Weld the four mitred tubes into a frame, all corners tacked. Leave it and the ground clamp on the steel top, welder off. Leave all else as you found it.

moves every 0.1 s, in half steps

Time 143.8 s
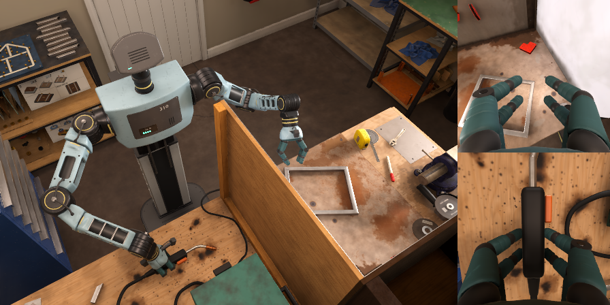C555 R436844365522597505554492416027t519478630i519521631m481521631r481478630e356770393 L558797449509571430401500487034t519525631i519475631m481475631r481525631e516805536

R524346503455480513500
R523348502454480515500
R524348503454480515500e521432489
R524350503454480515500e527426492
R524348503452480516500
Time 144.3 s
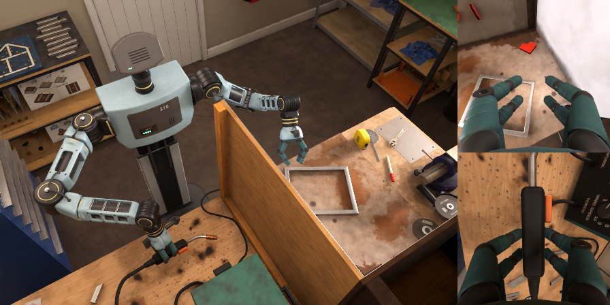C555 R441812365513596476567474430027t519478630i519521631m481521631r481478630e358757391 L558797449509571430401500487034t519525631i519475631m481475631r481525631e516805536

R523348505451480515500
R523348505451480515500
R521350506452480513500
R516354512458480510500
R509360525466482507500
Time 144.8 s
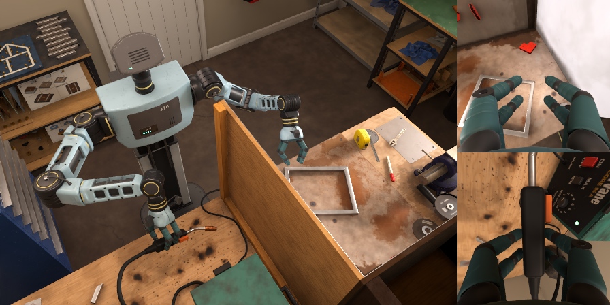C555 R445784365510587451578463450027t519478629i519521631m481521631r481478630e363743391 L558797449509571430401500487034t519525631i519475631m481475631r481525631e516805536

R497370544480484501500
R484380564493486496500
R474392585508486488500
R463400599518486484500
R457406608525486479500
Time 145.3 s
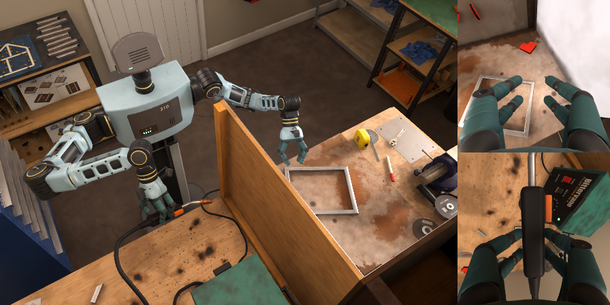C555 R442762379519586453580459457027t519478629i519521631m481521631r481478630e360735393 L558797449509571430401500487034t519525631i519475631m481475631r481525631e516805536

R455408611529488478500
R455410614532488478500t500525490m500459475
R455410614532488478500e454482520
R455410614532488478500e457482520
R455410614530488479500e460482520
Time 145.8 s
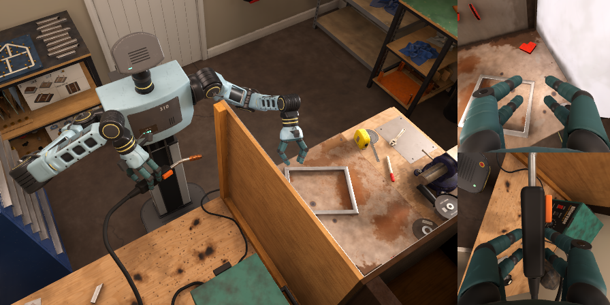C555 R435746400535590475578457454027t519478629i519521631m481521631r481478630e350732397 L558797449509571430401500487034t519525631i519475631m481475631r481525631e516805536

R455410614532488478500e467484518
R453410615533486479500e471482520
R455410614533486479500
R457414608530488479500
R469436580522490485500
